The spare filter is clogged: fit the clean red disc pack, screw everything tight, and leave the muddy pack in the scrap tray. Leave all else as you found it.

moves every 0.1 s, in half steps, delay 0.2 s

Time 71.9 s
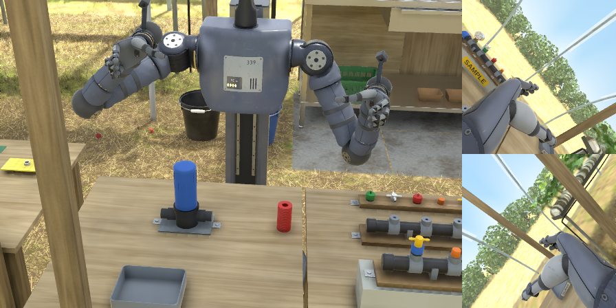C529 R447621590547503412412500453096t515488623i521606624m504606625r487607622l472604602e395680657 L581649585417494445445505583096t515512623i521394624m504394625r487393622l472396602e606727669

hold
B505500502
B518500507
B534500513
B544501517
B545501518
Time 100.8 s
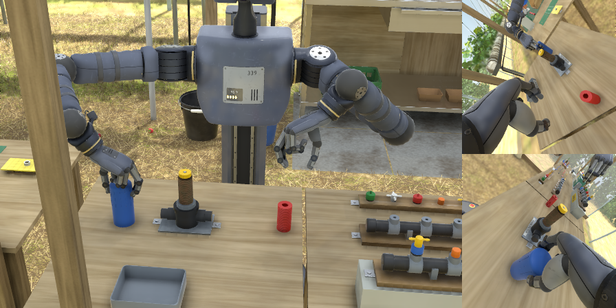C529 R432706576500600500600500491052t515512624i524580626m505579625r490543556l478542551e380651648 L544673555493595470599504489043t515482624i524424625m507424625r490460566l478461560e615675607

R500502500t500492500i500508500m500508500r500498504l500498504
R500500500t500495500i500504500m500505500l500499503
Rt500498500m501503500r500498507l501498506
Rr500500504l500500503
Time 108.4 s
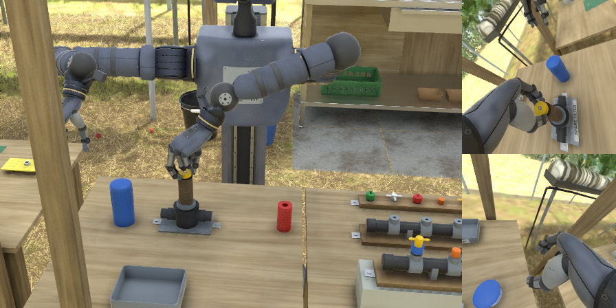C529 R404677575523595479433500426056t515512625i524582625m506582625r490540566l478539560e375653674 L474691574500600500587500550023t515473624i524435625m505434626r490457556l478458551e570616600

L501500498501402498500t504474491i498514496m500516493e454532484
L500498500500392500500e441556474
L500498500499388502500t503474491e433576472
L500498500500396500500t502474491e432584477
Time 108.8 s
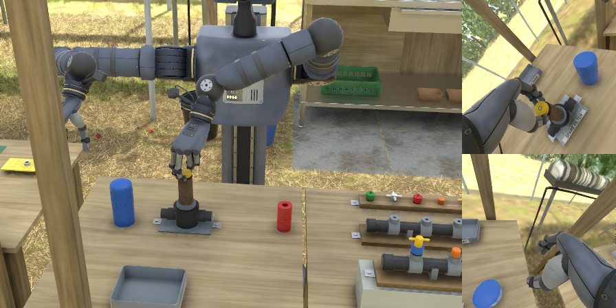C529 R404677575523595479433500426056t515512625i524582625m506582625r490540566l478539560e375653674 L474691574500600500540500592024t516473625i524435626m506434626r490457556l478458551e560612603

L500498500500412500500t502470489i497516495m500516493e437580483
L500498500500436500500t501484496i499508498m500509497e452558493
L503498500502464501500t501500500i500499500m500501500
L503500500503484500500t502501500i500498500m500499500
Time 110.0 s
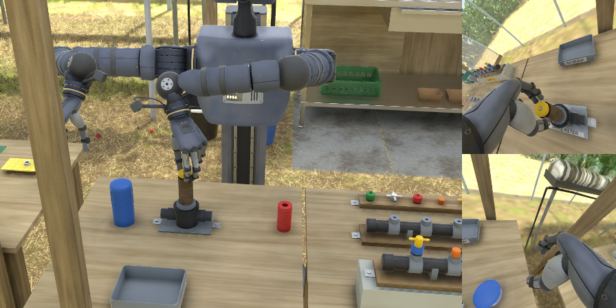C529 R404677575523595479433500426056t515512625i524582625m506582625r490540566l478539560e375653674 L474690574500600500451500587039t516481624i524427625m506427626r490459559l479460553e542633598

L503500500500536500500e535514484
L503498500500558500500r500500502l500500503
L503500500500578500500e571518477
L500500500500592500500e584538474
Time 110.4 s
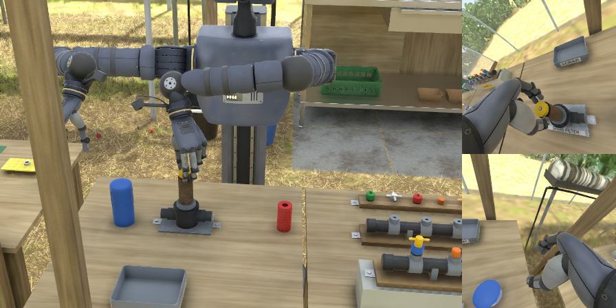C529 R404677575523595479433500426056t515512625i524582625m506582625r490540566l478539560e375653674 L474690574500600500464500593038t515479624i524427625m506427625r490460565l478460557e545633597

L500500500502598501500
L500500500502600501500l501500501
L502500501502602501500
L502500501500600500500e564530497
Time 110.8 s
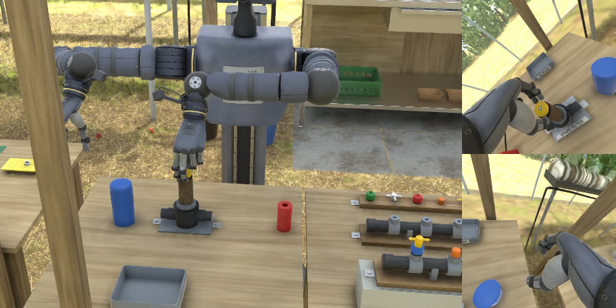C529 R404677575523595479433500426056t515512625i524582625m506582625r490540566l478539560e375653674 L474690574501600501528499596037t515479624i524427625m506427625r490460566l478461559e562640592

R500500500 L500500500500596503500
L500500500502592501500
L501500498502588501500
L498500499500588500500
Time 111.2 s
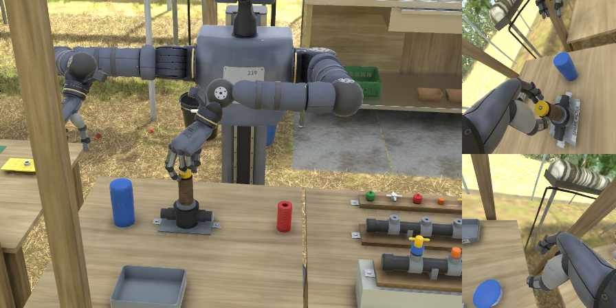C529 R404677575523595479433500426056t515512625i524582625m506582625r490540566l478539560e375653674 L474690574501600500581499559037t515479624i524427625m506427625r490460566l479461560e576647591

L500500500500590500500
L500500500500596500500e443524498
L500500500500600500500
L499500502500602500500e407490505
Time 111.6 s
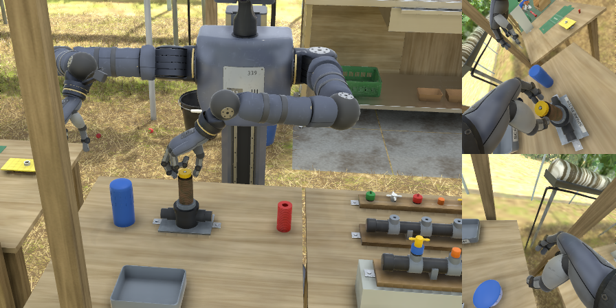C529 R404677575523595479433500426056t515512625i524582625m506582625r490540566l478539560e375653674 L474690574501600500599499488037t515479624i524427625m506427625r490460566l479461560e572656590

Re500502500 L499502502500602500500e398458514
L500500500500590500500e400450523
L500496500499572502500t500497500i500502500m500504500
L500498500500550500500t500489500i500511500m500512500
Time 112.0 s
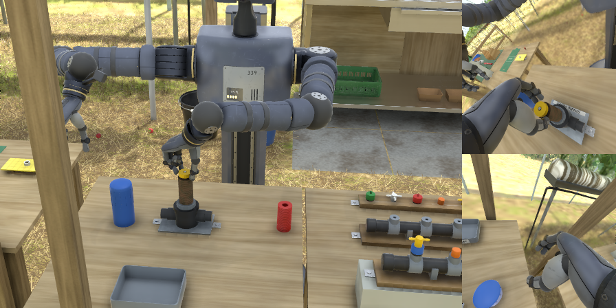C529 R404677575523595479433500426056t515512625i524582625m506582625r490540566l478539560e375653674 L474691574500600500564500423037t515479624i524427625m506427625r490460566l479461560e553653592

L501500498500530500500t500489500m500512500
L501500498498510499500t500502500i500511500m500506500
L500500500498494499500t500497499i499501500m500503499
L503502500500470500500t500487497i499504499m500507497r500499498l500500498
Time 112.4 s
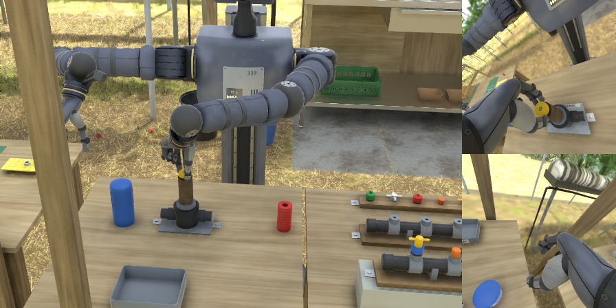C529 R404677575523595479433500426056t515512625i524582625m506582625r490540566l478539560e375653674 L474690574500600501529501404026t515475625i524434625m506434626r490460566l479461560e538650596

L502502497500446500500t501476493i498506497m500510495r500500497e578502475
L502502497500420500500t502476493i499508497l500500497
L503500500499402502500t503476493i498510497m499512495r500500497
L503500500499394502500i498511497r500500497l501500498e617480487
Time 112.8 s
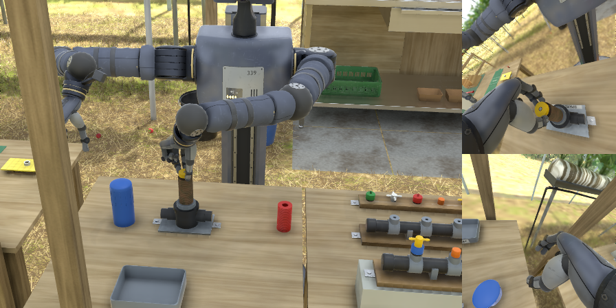C529 R404677575523595479433500426056t515512625i524582625m506582625r490540566l478539560e375653674 L474690574500600500548500412024t514474624i524435626m506435626r490460564l479461558e546650593

L500500500500394500500r500500497l501499498
L500500500499400502500m500513495r500500497l501499498e572436508
L500500500499410502500e548418517
L500500500500418503500t503485496i499508498m501509497r500499497l500500498
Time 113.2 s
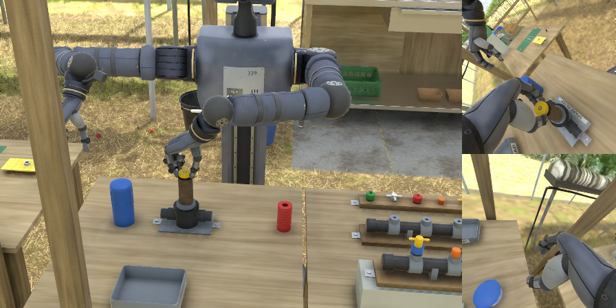C529 R404677575523595479433500426056t515512625i524582625m506582625r490540566l478539560e375653674 L474690574501600500595499468023t514473624i524434625m505434625r491460561l479460556e569646591

L500500500502422501500t503482495i499509497m500510496l500500498e498408529
L500500500500424500500t503483495l500500498
L502500501500424500500t502482494r499499498l500499498
L502500501500422500500t502484496i498507498m500509497e461452523
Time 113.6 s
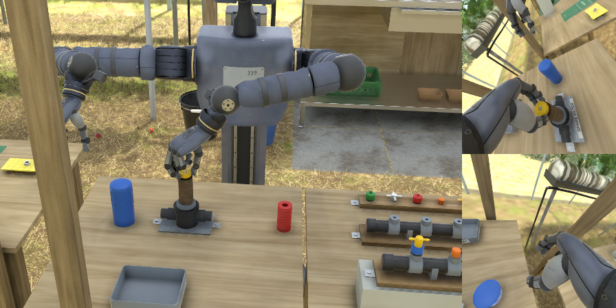C529 R404677575523595479433500426056t515512625i524582625m506582625r490540566l478539560e375653674 L474690574500600500595500531024t515473624i524435625m506434626r491459558l479460553e575628595

L500500500500420500500t502482494i498509497m500511496r499499499e465496503
L500500500500412500500t503479494i498511497m500512496r500498499l500499499e449502500
L500500500500400500500t503478493m500513495e431504504
L500500500500394500500t502479493m500512495e424534493
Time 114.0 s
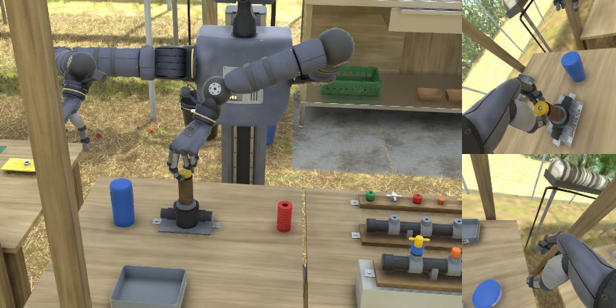C529 R404677575523595479433500426056t515512625i524582625m506582625r490540566l478539560e375653674 L474690574500600500564500577024t515473624i524434625m506434626r490458556l479459551e567617600

L498498499499394502500t501484496i498508498m500509497e426574480
L500498500500404500500t501481494i498509497m499510496e431584481
L500500500500420500500t502481495i498508498e438562495
L500500500500446500500t501491498i499504499m500504498
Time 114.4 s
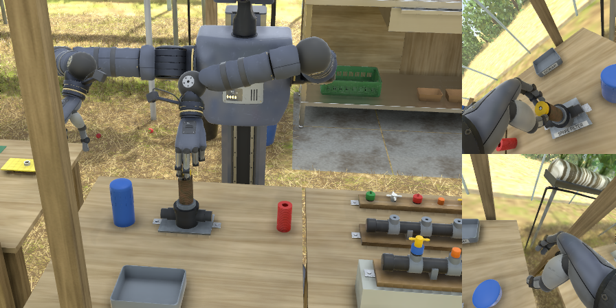C529 R404677575523595479433500426056t515512625i524582625m506582625r490540566l478539560e375653674 L474690574500600500493500600024t515474624i524435625m506435626r490457555l478458551e552624598

L502500501500472500500t501500500i500499500m501499500
Lt501502500i501498500m501498500
Lt501503500i500497500m500498500
Lt500504500i500496500m500496500
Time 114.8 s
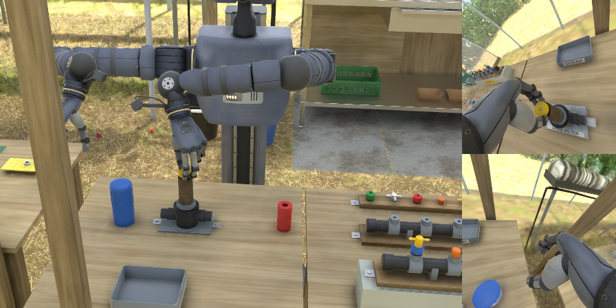C529 R404677575523595479433500426056t515512625i524582625m506582625r490540566l478539560e375653674 L474690574500600500452500588025t514474624i524434625m506434626r490457555l478458551e543633598

L500500500500498500500t500505500i500495500m500494500r500501502l500501501
Lt500503500i500496500r500502506l501502505
Lt500501500r500502505l500502504
L500500500500508500500r500503505l501502504
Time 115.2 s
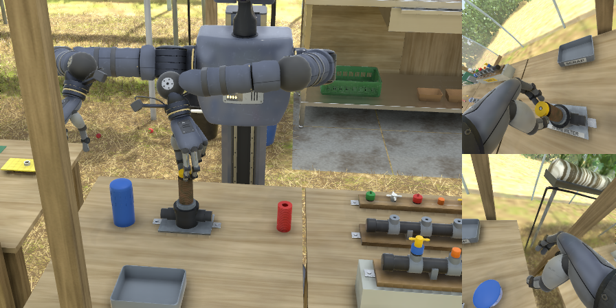C529 R404677575523595479433500426056t515512625i524582625m506582625r490540566l478539560e375653674 L474690574500600500451500587034t515479624i524430625m506430626r490457556l478458551e542633598

L500500500500520500500r500502504l500501504
L502498501500538500500l501501504e535512484
L502498501500558500500r500500502l500500503
L501500498502578501500r500500502
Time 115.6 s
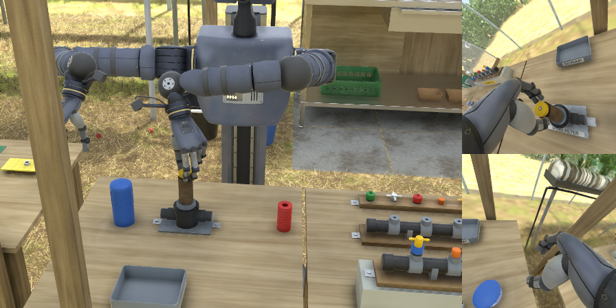C529 R404677575523595479433500426056t515512625i524582625m506582625r490540566l478539560e375653674 L474690573500600500457500590038t515480624i524427625m506427626r490461562l479461556e544632598

L501500498502594501500r500499501l500500501
L502500501500600500500r500499501
L502500501500602500500r500499501
L500500500500600500500e575530492
